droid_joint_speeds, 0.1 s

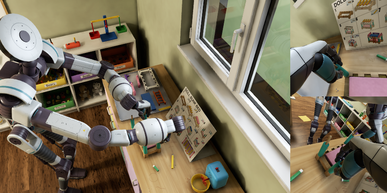R joints 90 14 -71 41 98 -103 -119, 797 -94 134, -1 -1 -100, -83 55 0, 16, tips 22 40 152, 33 76 153, 9 77 154. L joints 68 28 -63 103 19 -114 106, 696 105 137, 0 -1 -100, -59 -80 1, 14, tips 22 -41 152, 33 -75 154, 8 -76 154. Torso joints 496. Base. Camera 843 -1106 1564, -8 70 -71, 100 6 -5

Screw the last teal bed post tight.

[-0.13, 0.41, 0.07, 0.60, 0.31, 0.71, 1.18, 0.99, 0.000, 0.009, 0.001, 0.000, 0.000, 0.000, 0.000, 0.000, 0.000, 0.07, 0.36, -0.18, 0.31, 0.07, 0.79, -0.79, 1.00, 0.001, 0.019, 0.015, 0.001, -0.010, 0.006, 0.000, 0.000, 0.000, -0.003, 0.000, 0.000, 0.00]
